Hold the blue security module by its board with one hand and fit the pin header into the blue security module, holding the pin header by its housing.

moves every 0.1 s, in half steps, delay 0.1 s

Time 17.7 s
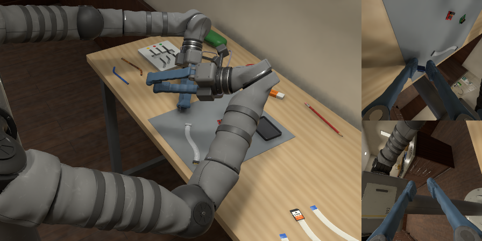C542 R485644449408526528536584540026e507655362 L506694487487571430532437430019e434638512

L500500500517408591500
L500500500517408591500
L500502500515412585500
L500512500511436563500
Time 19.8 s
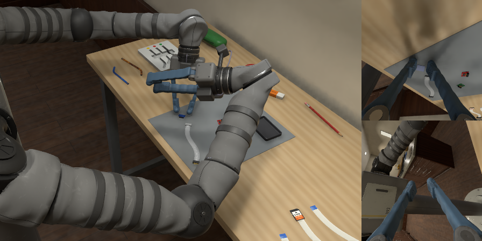C542 R485644449408526528536584540026e507655362 L506698486494594467598500482019e427641517

L501502507522500496500
L502502508517500498500
L501502507515500497500
L502500508518500496500
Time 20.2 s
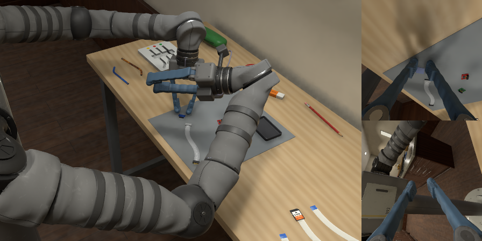C542 R485644449408526528536584540026e507655362 L506698487496598480598500482018e427640517

L502502505518500496500
L502500505515500497500
hold
hold
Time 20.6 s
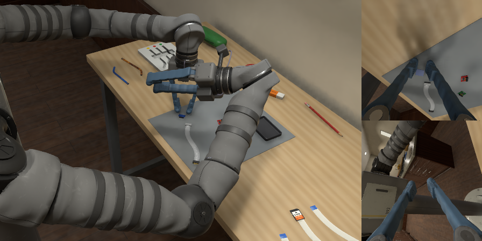C542 R485644449408526528536584540026e507655362 L507698488498599489598500482018e427639517

hold
hold
R536500481 L499490497515502497512e505476507
R571498461 L499480497529502493500e510456510
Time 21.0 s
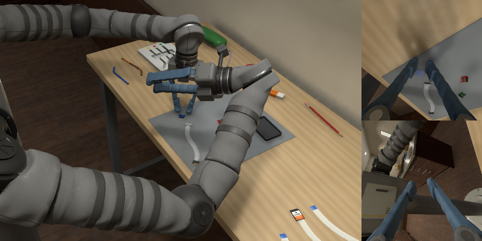C542 R485644449408526528536584540026e507655362 L507698489499600491598500482018e428639517

R601496443 L500472496542502489500e518440510
R612494436 L500472496547502489500e525434504
R615494435 L498476495550502488500e531432497
R618494434 L498480495549502490500e539430487
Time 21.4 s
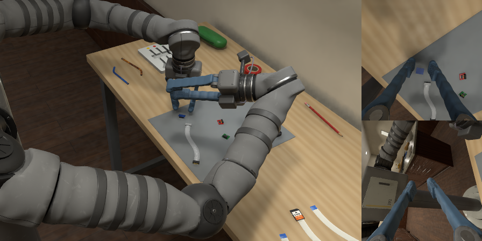C542 R499644441408526528536584540026e512648357 L507695488504599512598498481030e430632519

R618496434 L498486495549502490500e544430478
R610496439 L498490495549502490500e551430469
R582496453 L498492495549502490500e556432460
L499494493551502489500e560434448
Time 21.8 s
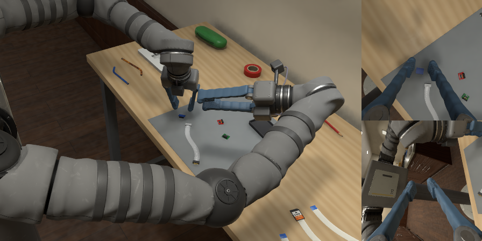C542 R517643431407525528535584540026e518634353 L507693487510592538598498479030e436621516

L499494493551502489500e564436437
R506500497 L499496493550502491500e568438425
L499496493550502491500e569442414
L497496494550502491500e568448403
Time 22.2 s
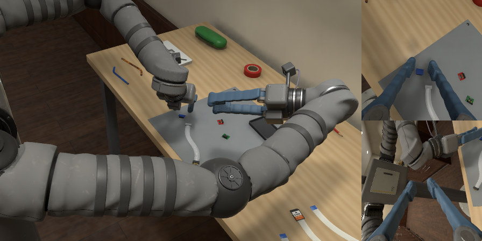C542 R521643428408526528536584540026e519628354 L506692486516578561597498477030e445611507

L498496492551502489500e568456391
L498496492550500488500e565466380
L499498493549500490500e560478371
L499498493549500490500e554490366
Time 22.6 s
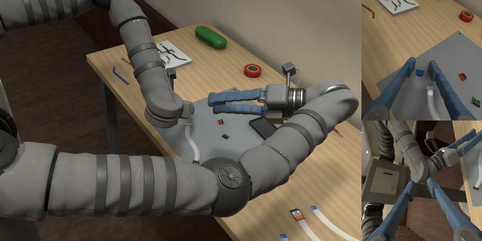C542 R521643428408526528536584540026e519628354 L506692484520558579597499476030e456604492

L499500493550500491500
L499498490549500490500
L499500490536500492500
hold
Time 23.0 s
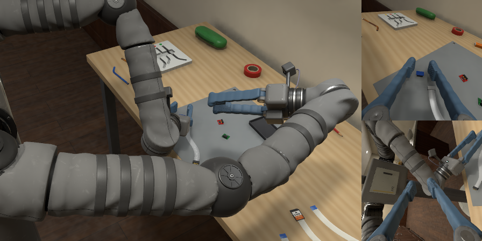C542 R521643428408526528536584540026e519628354 L506692483523534591597500476030e463604471

hold
L500500500
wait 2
L500510500500500500496
L502518501
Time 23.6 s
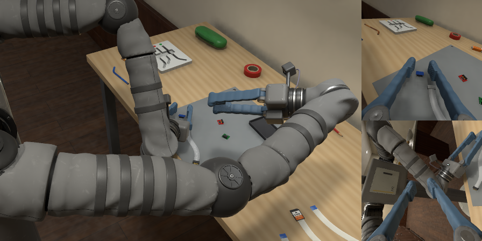C542 R521643428408526528536584540026e519628354 L506692483523528593597500476030e465606465

L502524501
L502522501
L500516500
L500510500
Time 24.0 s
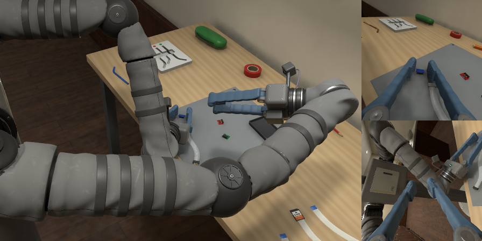C542 R521643428408526528536584540026e519628354 L506694483523528593597500476026e465609464

L500506500
hold
L500502500499500502489
hold
hold
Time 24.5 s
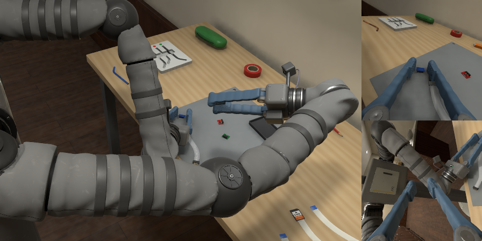C542 R521643428408526528536584540026e519628354 L506696483523528593597500476027e465610464

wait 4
L497502501500500500496
hold
hold
hold
L499498502486492504500
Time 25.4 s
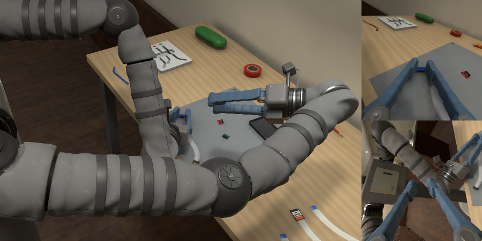C542 R521643428408526528536584540026e519628354 L506696483524528593597500475018e465610464

L498494504472486505500
L497490505459480508500
L498488508455478508500
L498486508453476507500
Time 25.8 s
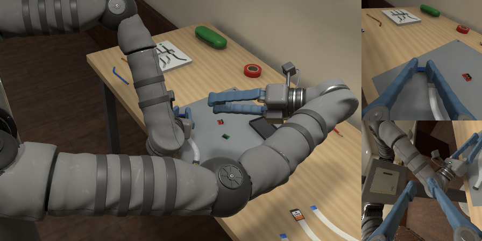C542 R521643428408526528536584540026e519628354 L505695483516541590598500483018e464607470

L499488511454476505500
L499488511453478502500
L496490512453478502500
L496492512453478499500
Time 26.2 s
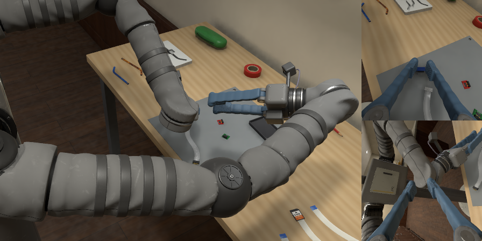C542 R521643428408526528536584540026e519628354 L505693485504563578600500495018e459604484

L496494512453478499500
L495496513454478498500
L497496514454478496500
L495498513454476493500
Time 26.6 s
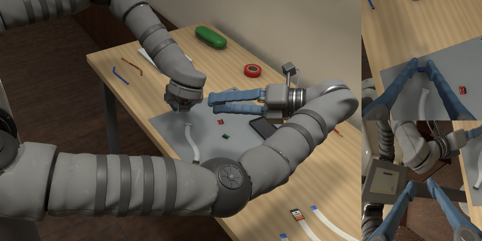C542 R521643428408526528536584540026e519628354 L504692487496580560600500507018e453604497

L495498513454476493500
L495500513453476490500
L495502513453478490500
L496504512454478489500
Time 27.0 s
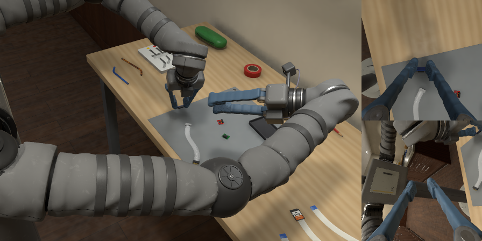C542 R521643428408526528536584540026e519628354 L504692489493593537598500520018e444607509

L496506512455478487500
L497506510456476485500
L497508510456476485500
L496510507457476483500
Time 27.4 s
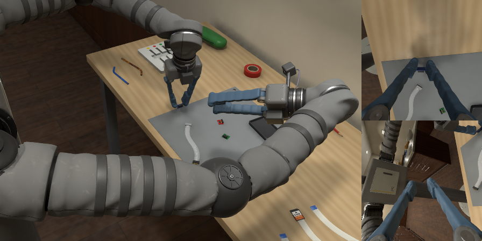C542 R521643428408526528536584540026e519628354 L503693490496599513595500532018e434613519

L496512507455478482500
L497512505456478481500
L498514504457478479500
L499516502458476477500
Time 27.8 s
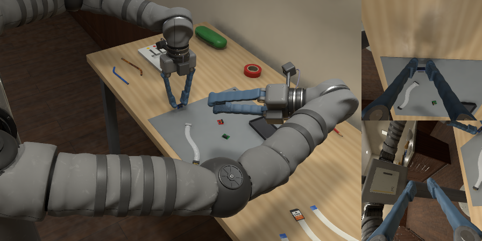C542 R521643428408526528536584540026e519628354 L503695491505599489590500543018e423621526

L500518500462478477500
L499512502471484482500
L499508502483490489500
L500502500
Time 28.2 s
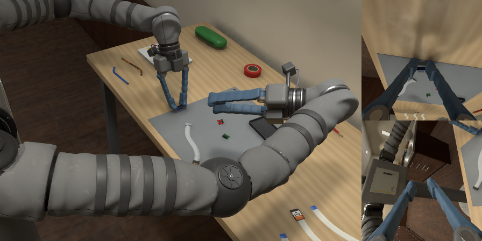C542 R521643428408526528536584540026e519628354 L503697491517594472585500553018e412630530

hold
L500500500
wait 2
L500504500504500502500
L500508500507500504500
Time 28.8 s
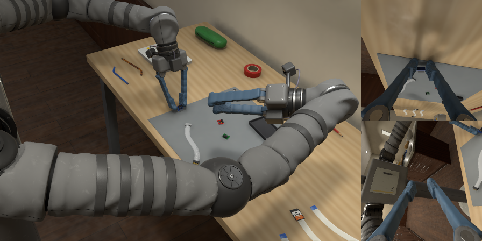C542 R521643428408526528536584540026e519628354 L503697491519594470584500554018e409631531

L500510500
L499510502
hold
L500504500500500500512
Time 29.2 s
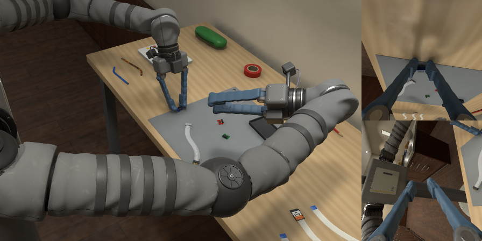C542 R521643428408526528536584540026e519628354 L503698491517595473584500554018e411631530

hold
hold
hold
hold
hold
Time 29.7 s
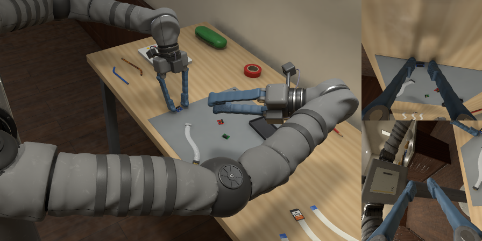C542 R521643428408526528536584540026e519628354 L503698492518595473584499554030e411631530

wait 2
R487520532514502503500 L496490498509496509500
R472542564527506505500 L494480499519492519500
R462566591538510509500 L495480502527488526500
R460576599543512509500 L494488503532484529500
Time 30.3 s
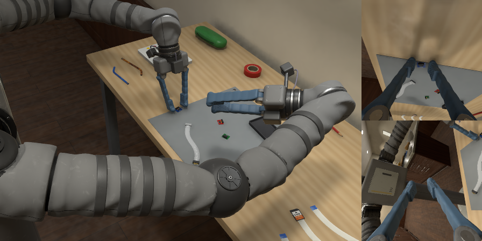C542 R520645432408524530536582544026e518631356 L502697491515596476584501555030e413629530

R463582598544514508500 L493500505535482528500
R463584598545516506500 L493504505538482527500
R463582598545516506500 L493502505538482527500
R462576595543516505500 L493498505537484524500
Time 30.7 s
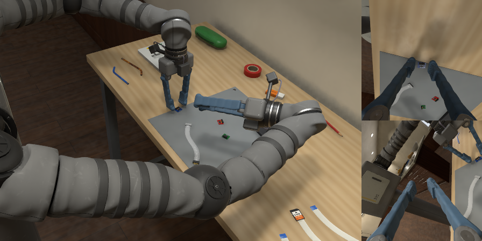C542 R514657447409512540535572560026e512644364 L501696492501600494578503562030e423623526

R473556572530512503500 L495498504528488520500
R483532543
hold
hold
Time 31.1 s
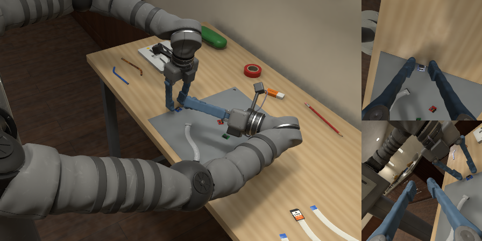C542 R509667459412501547538560570026e506650373 L500696493490599510573500568030e432618520

R499502502500502500500
hold
hold
hold
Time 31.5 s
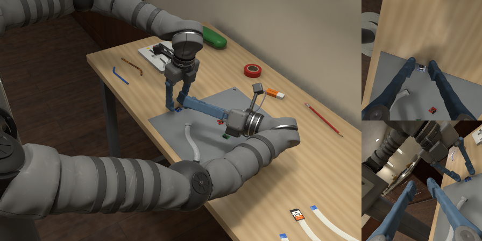C542 R509667460412501548539560570026e506651373 L500696493489599511573500568030e433618520

L502506501500500500494
L504512502
L502516501
L502516501
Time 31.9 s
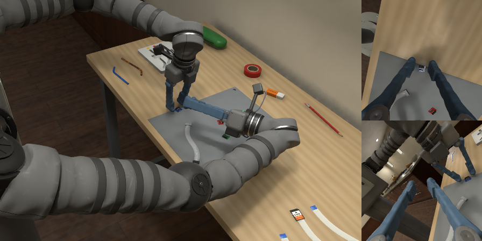C542 R509667460412501548539560570026e506651373 L501697493489599511573500568026e433618519

hold
hold
L500506500500500500486
hold
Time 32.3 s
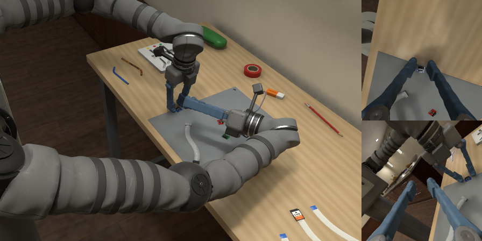C542 R509667460412501548539560570026e506651373 L501698493489599511573500568019e433619519

hold
hold
L500504500500500500496
L499504502500500500505
hold
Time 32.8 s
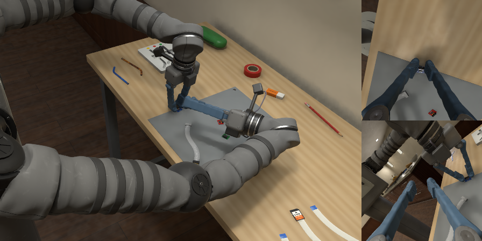C542 R509667460412501548539560570026e506651373 L501699493489599511573500568014e433620519

hold
R500502504502500501500 L501474494491510495500
R499502506 L504446488483520489500
R497504510 L505430482477528483500
R495504509503502499500 L505434478473532479500
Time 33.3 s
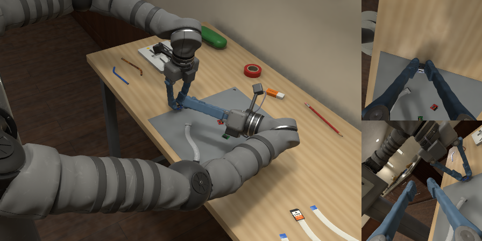C542 R509668460412500548539559571026e506651373 L501694492493599507577501564014e431619521

R494504511504502500500 L508446477473534479500
R494504511 L508454477472536476500
R494502511 L508458477473536474500
R496502512502502501500 L506462476474536472500
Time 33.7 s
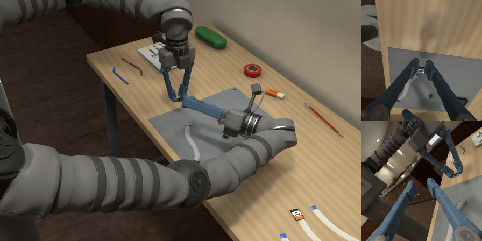C542 R508668462413500549539558571026e505651374 L502686488505600493587499549014e424617526

R494502511503502499500 L506464476475536471500
R496502512504502500500 L506466476476534469500
R494500511 L508468477479534468500
R496500512 L508466477480534466500
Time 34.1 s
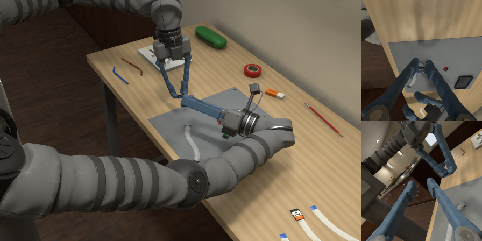C542 R507668464413499549540557572026e504652375 L503680485517596478594490532014e416620530

R494500511 L508466477480534466500
R496500512502502501500 L506464476481532464500
R494498511 L506462476481532463500
R495498509 L506460476482530461500
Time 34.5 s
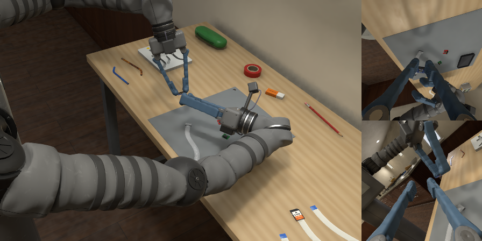C542 R506668465413498550540556572026e504652377 L504675481529589464596476516014e408624533

R495496509502500501500 L508458477482530461500
R494496511 L505458478485528460500
R494494511 L505456478486528458500
R495494509 L506456481488526459500
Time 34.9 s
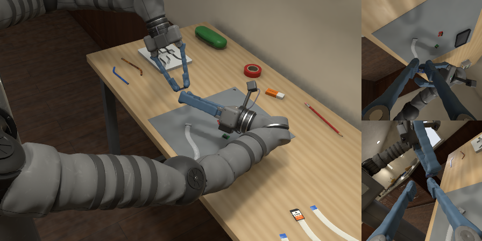C542 R505668467413497550540556573026e503652377 L505668477539578452590457504014e402628535

L504468484489518469500
hold
R499500502 L502492496
hold
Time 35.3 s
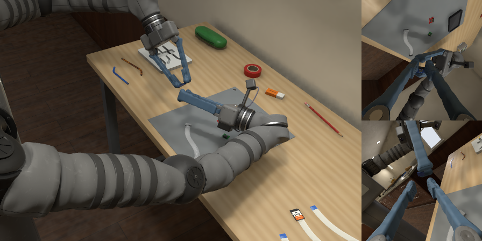C542 R505667468413497550540556573026e503652378 L506664475546569444582443498014e397631535

hold
R500500500
R499498502
R492492511497504501500
R484484521492508502500
R483484523
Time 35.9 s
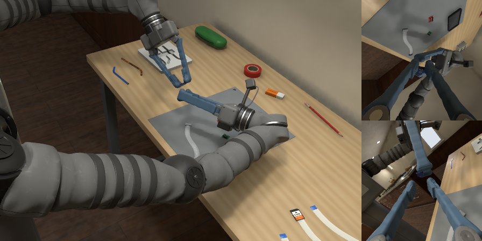C542 R505667468414497550540556572026e503652378 L506663475546568443582443498014e396631535

R489486517495506502500
hold
hold
hold
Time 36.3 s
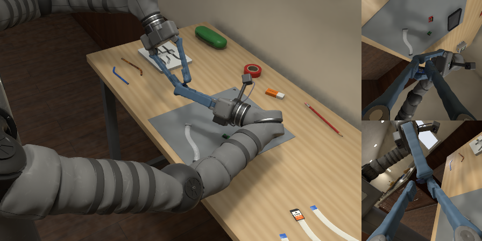C542 R503665471415498553542559569026e502656375 L506663475546568443582443498014e396631535

hold
hold
R499500502500500500482
hold
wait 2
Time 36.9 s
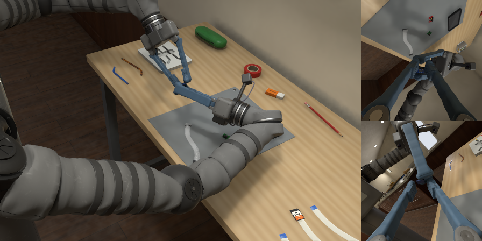C542 R502665471415498553542559569026e502656375 L506663475546568443582443498014e396631535

hold
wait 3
R500500500500500500512
hold
hold
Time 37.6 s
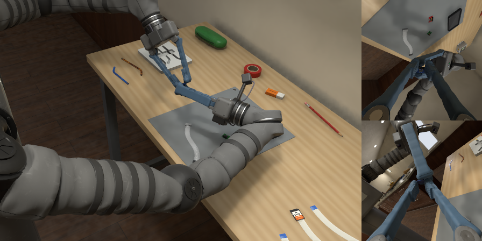C542 R502665471415498553542559569014e502656375 L506663475546568443582443498014e396631535

hold
R503500499
hold
R504500497
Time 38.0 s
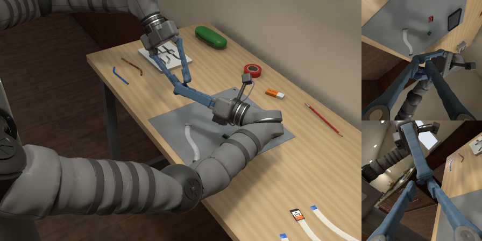C542 R503665471415498553542559569026e502656375 L506663475546568443582443498014e396631535

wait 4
R500500500500500500481
hold
hold
hold
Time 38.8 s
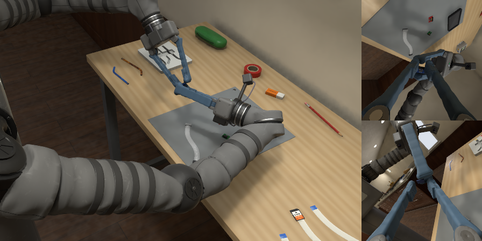C542 R503665471415498553542559569026e502655375 L506663475546568443582443498014e396631535

hold
hold
hold
hold
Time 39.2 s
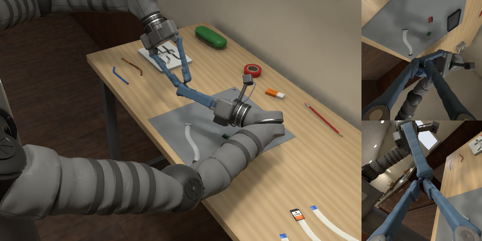C542 R503665471415498553542559569006e502655375 L506663475547568444582443498014e396631535

hold
hold
R498498504500500500520
hold
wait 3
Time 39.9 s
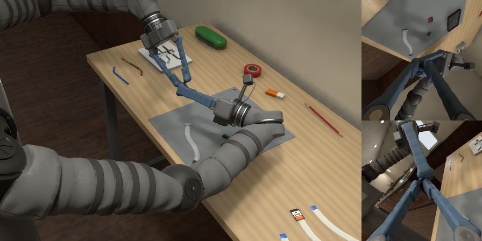C542 R503665471415498553542559569017e502656375 L506663475546568444582443498013e396631535

hold
R502502496
R504506493
R505508491
hold
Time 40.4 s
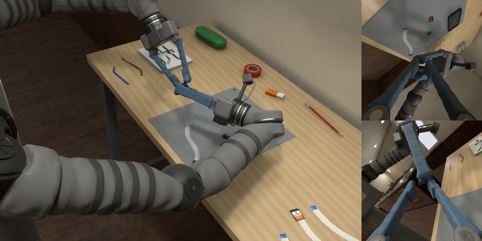C542 R503665471415498553542559569026e502655375 L506663475546568443582443498013e396631535

hold
hold
hold
R499502502509492500500
R499502502517484498500
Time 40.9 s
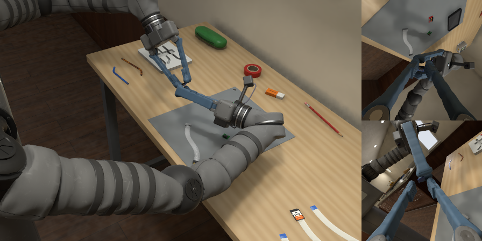C542 R503666470415498553542559569026e502656375 L506663475546568443582443498013e396631535

R500504504521482500500
R503498504516488500500e476404621
R504494502510494499500e478430588
hold
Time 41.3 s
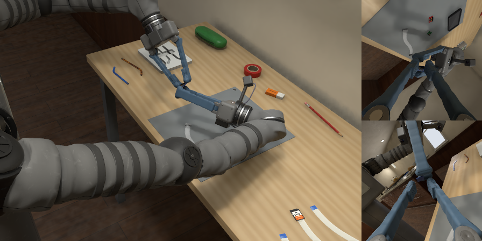C542 R503666470411494546536553577026e501645388 L506663475546568443582443498013e396631535

hold
hold
hold
hold
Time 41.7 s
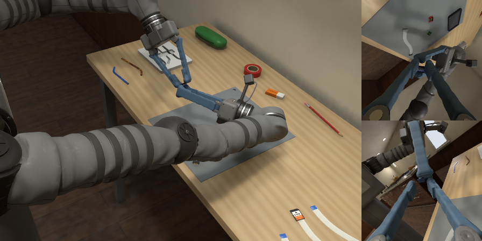C542 R504666471411494545536551578026e499640394 L506663475546568443582443498013e396631535

R497504496497500501500e516532458 L500502496491508500500
R498502492494502499500 L499502493483514498500
R499500488493506501500 L499502488476520498500
R501496489492508498500 L498502487471522498500
